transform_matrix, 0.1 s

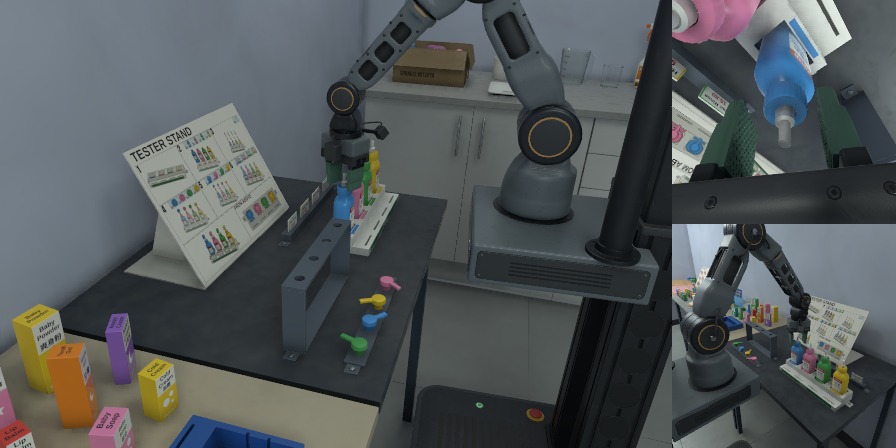R 460 -14 156, 0 0 -100, -86 51 0, 49. Base. Camera 229 1121 609, 19 -88 -44, -97 -22 2
matrix: -0.515 -0.857 -0.004 0.460 -0.857 0.515 -0.001 -0.014 0.003 0.003 -1.000 0.156; gripper: 0.049
base: 0.000 0.000 0.000

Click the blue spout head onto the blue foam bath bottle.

matrix: -0.515 -0.857 -0.005 0.460 -0.857 0.515 -0.001 -0.013 0.003 0.004 -1.000 0.190
